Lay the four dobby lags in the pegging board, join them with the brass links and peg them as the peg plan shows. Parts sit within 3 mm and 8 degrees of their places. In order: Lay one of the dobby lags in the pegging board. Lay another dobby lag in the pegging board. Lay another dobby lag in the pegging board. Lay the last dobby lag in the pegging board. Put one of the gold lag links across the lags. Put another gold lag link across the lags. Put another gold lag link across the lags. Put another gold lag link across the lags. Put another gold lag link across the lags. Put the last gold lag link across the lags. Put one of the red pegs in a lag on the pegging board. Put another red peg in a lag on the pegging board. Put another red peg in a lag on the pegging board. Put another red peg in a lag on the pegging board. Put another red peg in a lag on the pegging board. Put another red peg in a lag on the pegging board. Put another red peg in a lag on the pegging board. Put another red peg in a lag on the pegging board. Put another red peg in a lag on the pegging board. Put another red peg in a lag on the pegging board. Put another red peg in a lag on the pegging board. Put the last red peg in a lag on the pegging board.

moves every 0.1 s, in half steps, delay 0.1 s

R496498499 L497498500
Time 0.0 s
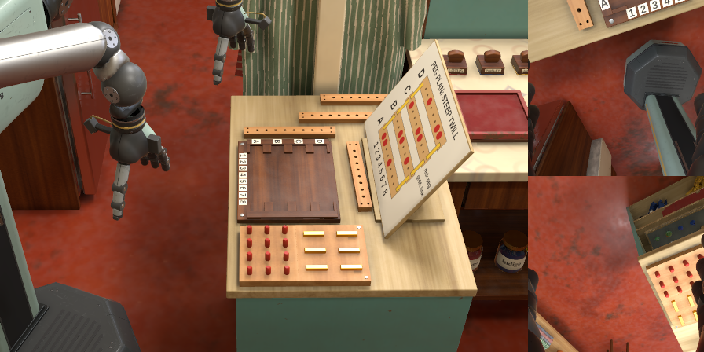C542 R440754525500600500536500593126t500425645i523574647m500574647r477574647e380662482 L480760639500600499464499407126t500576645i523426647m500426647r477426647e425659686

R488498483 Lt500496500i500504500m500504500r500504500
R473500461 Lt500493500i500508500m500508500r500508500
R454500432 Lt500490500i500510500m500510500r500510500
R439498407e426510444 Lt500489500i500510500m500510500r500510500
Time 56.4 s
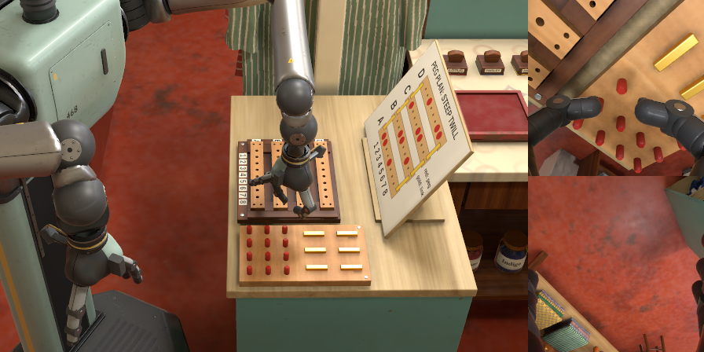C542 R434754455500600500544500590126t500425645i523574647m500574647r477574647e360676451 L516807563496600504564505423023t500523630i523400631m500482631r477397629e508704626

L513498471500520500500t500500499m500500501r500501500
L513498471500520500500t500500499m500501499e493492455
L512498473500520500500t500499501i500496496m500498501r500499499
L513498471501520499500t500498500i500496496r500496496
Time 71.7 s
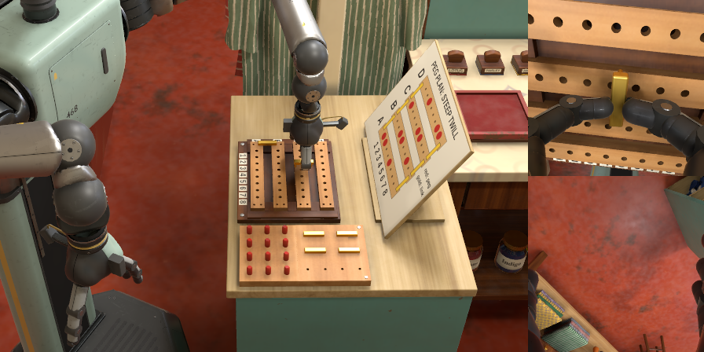C542 R434754455500600500544500590126t500425645i523574647m500574647r477574647e360676451 L523812616500600506503506400006t500514629i523414640m500490631r477414641e497708676

L470500590
L478504567
L486512544
L489516526
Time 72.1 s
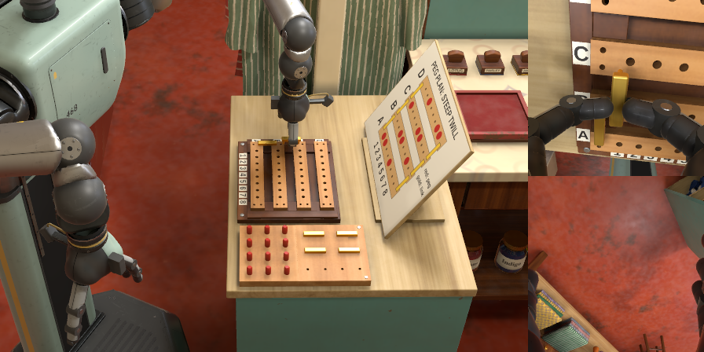C542 R434754455500600500544500590126t500425645i523574647m500574647r477574647e361676451 L517813634500600506503506400006t500514629i523414640m500490631r477414641e488712690

L495510511
hold
hold
hold
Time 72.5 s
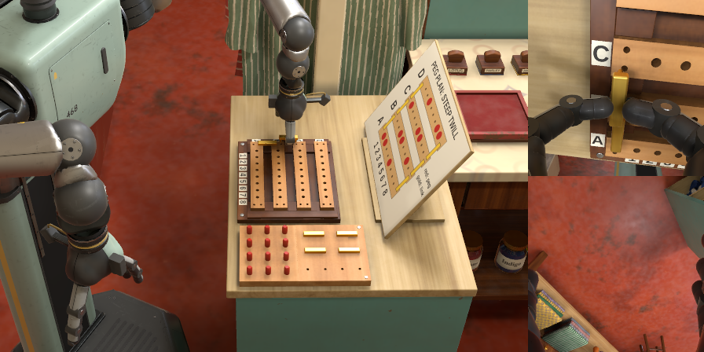C542 R434754455500600500544500590126t500425645i523574647m500574647r477574647e361676451 L516815636500600507503507400006t500514629i523414640m500490631r477414641e487712691

L498498496
L500500494
L500502497
L499504499
L497506500
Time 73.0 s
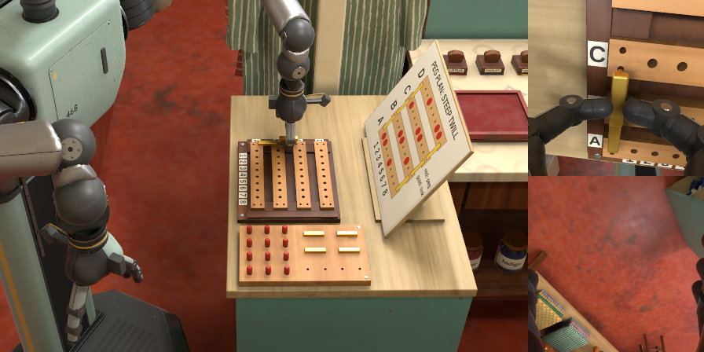C542 R434754455500600500544500590126t500425645i523574647m500574647r477574647e361676451 L517816636500600507503507400006t500514629i523414640m500490631r477414641e488713690

L499506501
hold
L497500500
hold
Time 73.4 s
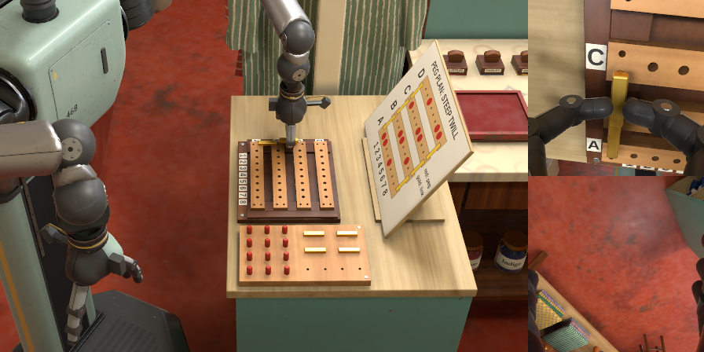C542 R434754455500600500544500590126t500425645i523574647m500574647r477574647e361676451 L517817636500600507503507400006t500514629i523414640m500490631r477414641e488713690

hold
L497502500
L497506500t500498499m500503499
L499508501t500499500m500501500
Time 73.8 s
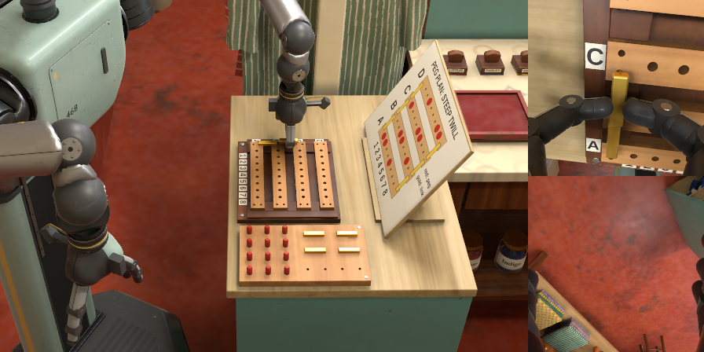C542 R434754455500600500544500590126t500425645i523574647m500574647r477574647e361676451 L516817636500600507503507400006t500514629i523414640m500490631r477414641e488713690

L497506500499500499500t500501500m500499500
L497502500
Lt500502500m500499500
Lt500502500m500498500
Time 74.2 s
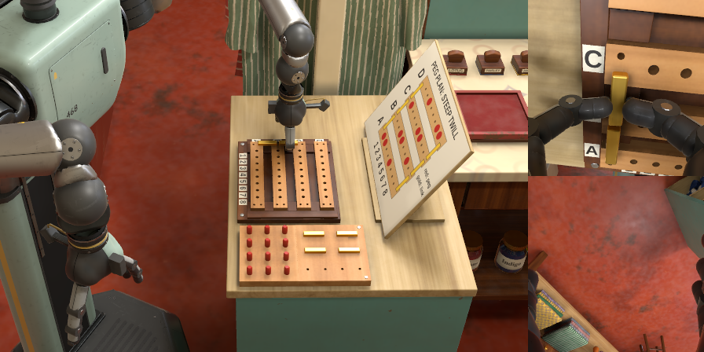C542 R434754455500600500544500590126t500425645i523574647m500574647r477574647e361676451 L516819636500600506503506400007t500514629i523414640m500489631r477414641e488714690

Lt500504500i500495497m500495500r500495497
Lt500506500i500491495m500493500r500490493
L497496500t500504500i500490494r500488491
L500476494i500491494r500489492
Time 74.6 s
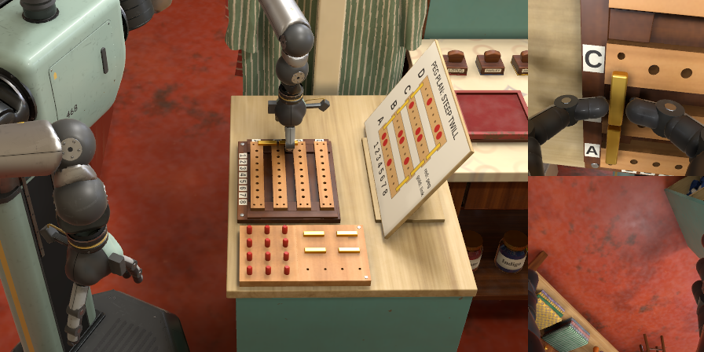C542 R434754455500600500544500590126t500425645i523574647m500574647r477574647e361676451 L516819636500600506503506400016t500519629i523407637m500485631r477408637e488713690

L501460482i500492494
L505470445r500496497e534476455
L510488408r500498499e560474416
L515496391e565480393
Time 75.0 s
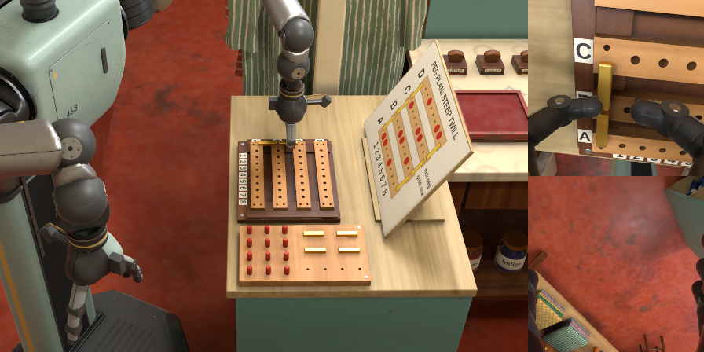C542 R434754456500600500544500590126t500425645i523574647m500574647r477574647e361676451 L517813627501600506503506400020t500520629i523398630m500482631r477399630e495709681

L514498386i500499499
L513498384500500500500
L514498386r500499499
L512498388
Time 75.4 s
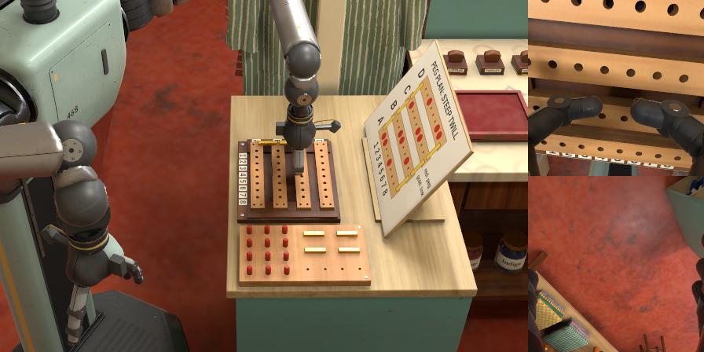C542 R434754455500600500544500590126t500425645i523574647m500574647r477574647e361676451 L521813601500600507503507400020t500520629i523398630m500482631r477399630e506708656

L512498388
L515498385r500498498
L514498386
L514498386
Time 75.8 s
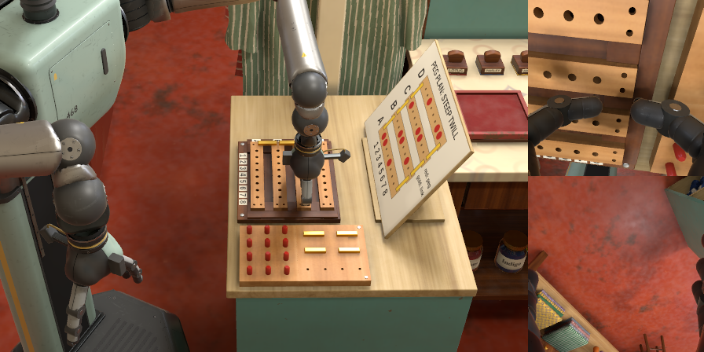C542 R434754455500600500544500590126t500425645i523574647m500574647r477574647e361676451 L525813576500600507503507400020t500520629i523398630m500482631r477399631e509709632

L515500388e489506380
L513502405
L509506420
L505520447
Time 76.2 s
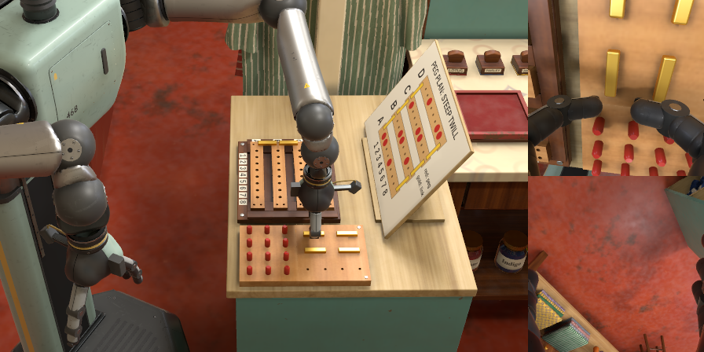C542 R434754455500600500544500590126t500425645i523574647m500574647r477574647e360676451 L528813552499600507502507400020t500520629i523398630m500482631r477399631e507711609

L503526473
L503518491
hold
hold
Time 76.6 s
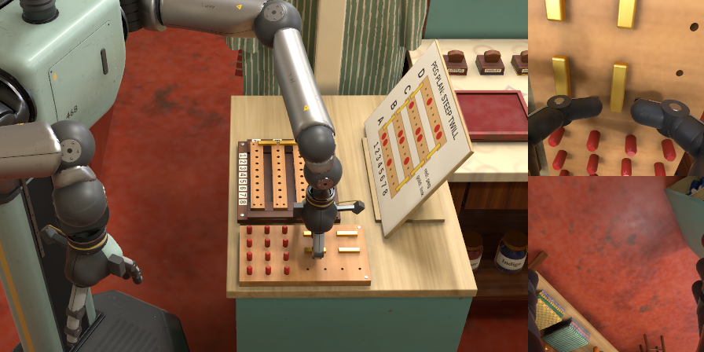C542 R434754455500600500544500590126t500425645i523574647m500574647r477574647e360676451 L529818546500600507503507400020t500520629i523398630m500482631r477399631e505714604

hold
hold
hold
hold
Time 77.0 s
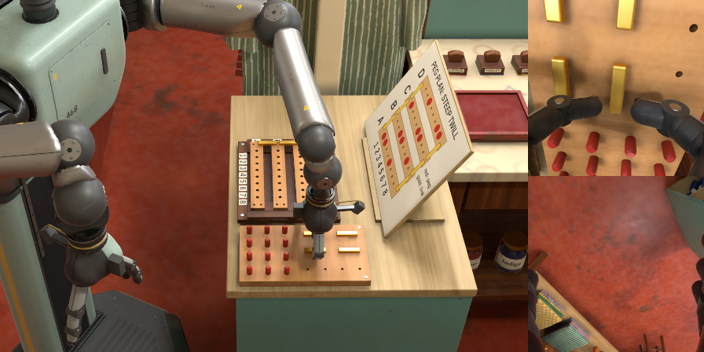C542 R434754455500600500544500590126t500425645i523574647m500574647r477574647e360676451 L529818546500600507502507400020t500520629i523398630m500482631r477399631e505714605

L499498504
hold
hold
hold
L499508504
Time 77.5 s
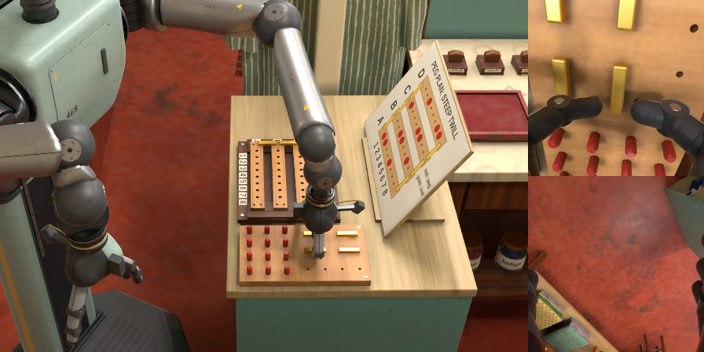C542 R434754455500600500544500590126t500425645i523574647m500574647r477574647e360676451 L529818547500600507502507400020t500520629i523398630m500482631r477399631e505714605

L499516504t500498500m500502500r500498498
L499520504t500495500m500506500
L499518504t500495500
L499510504t500495500m500506500r500498498
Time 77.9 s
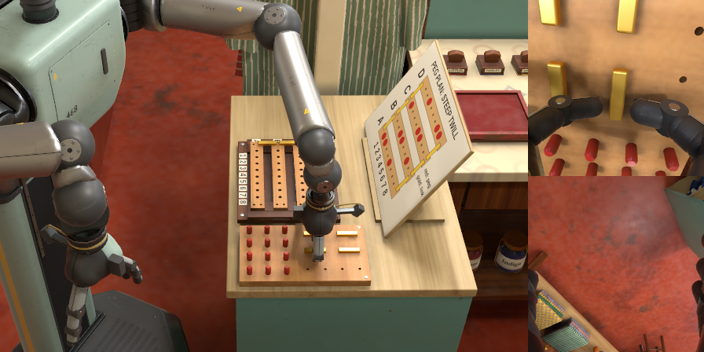C542 R434754455500600500544500590126t500425645i523574647m500574647r477574647e360676451 L529821547500600507502507400015t500518629i523398630m500485631r477399631e505717604

Lt500496500m500506500
L500498503500500500500t500497500m500506500
Lt500501500m500503500
Lt500500498i500500499m500503497r500498498
